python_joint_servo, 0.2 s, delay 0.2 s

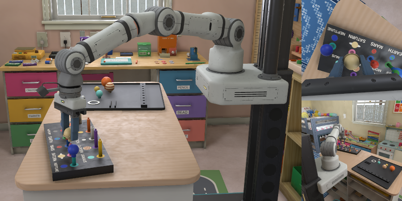R joints -37 75 36 0 66 0, 672 469 96, 5 4 -100, 60 -80 0, 41. Torso joints 568. Base. Camera 527 1598 553, -9 -95 -30, -100 9 1
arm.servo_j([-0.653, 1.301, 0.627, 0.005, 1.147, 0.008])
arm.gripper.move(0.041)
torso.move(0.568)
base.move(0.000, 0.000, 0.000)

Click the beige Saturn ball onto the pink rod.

arm.servo_j([-0.653, 1.308, 0.622, 0.005, 1.144, 0.006])
arm.gripper.move(0.031)
